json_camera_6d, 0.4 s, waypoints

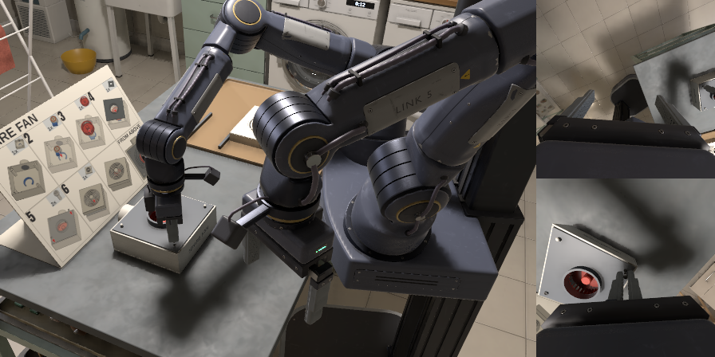R -195 113 998, -3 80 61, 18 60 -78, 8. L 16 132 620, -4 79 61, -64 -49 59, 110. Base. Camera 805, 4 -79 -61
{"right": {"position": [-0.195, 0.113, 0.998], "rotation": [0.983, -0.087, 0.159, 0.179, 0.600, -0.780], "gripper": 0.008}, "left": {"position": [0.016, 0.132, 0.620], "rotation": [-0.770, 0.366, -0.522, -0.637, -0.494, 0.593], "gripper": 0.110}, "base": [0.000, 0.000, 0.000]}

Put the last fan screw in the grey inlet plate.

{"right": {"position": [-0.195, 0.121, 1.004], "rotation": [0.983, -0.087, 0.159, 0.179, 0.600, -0.780], "gripper": 0.000}, "left": {"position": [0.016, 0.132, 0.620], "rotation": [-0.770, 0.365, -0.523, -0.637, -0.493, 0.593], "gripper": 0.110}, "base": [0.000, 0.000, 0.000]}
